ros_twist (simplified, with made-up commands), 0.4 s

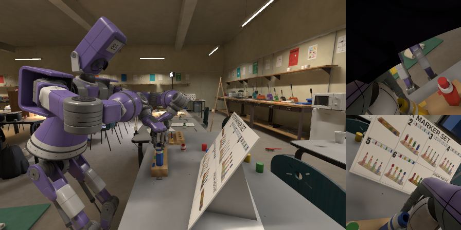R 476 -84 944, 0 0 -100, 91 -40 0, 15, tips 15 26 124, 16 66 125, 6 45 63, -10 43 56. L 445 71 944, 0 -1 -100, 98 21 0, 15, tips 16 -26 124, 15 -66 125, 6 -45 63, -10 -42 56. Base. Camera 649 -716 1181, -17 97 -15, 99 17 -1

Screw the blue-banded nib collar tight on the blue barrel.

right_twist: {linear: {x: 0.000, y: 0.000, z: 0.000}, angular: {x: 0.01, y: 0.00, z: -0.01}}
right_gripper: {position: 0.000}
right_thumb: {thumb_x: -0.003, thumb_y: -0.028, thumb_z: 0.008}
right_index: {index_x: -0.004, index_y: 0.030, index_z: 0.010}
right_middle: {middle_x: 0.000, middle_y: 0.000, middle_z: 0.000}
right_ring: {ring_x: 0.000, ring_y: 0.000, ring_z: 0.000}
left_twist: {linear: {x: 0.000, y: 0.000, z: 0.000}, angular: {x: 0.00, y: 0.00, z: 0.00}}
left_gripper: {position: 0.000}
left_thumb: {thumb_x: 0.000, thumb_y: 0.031, thumb_z: 0.010}
left_index: {index_x: -0.004, index_y: -0.030, index_z: 0.010}
left_middle: {middle_x: 0.000, middle_y: 0.000, middle_z: 0.000}
left_ring: {ring_x: 0.000, ring_y: -0.002, ring_z: -0.001}
cmd_vel: {linear: {x: 0.000, y: 0.000}, angular: {z: 0.000}}
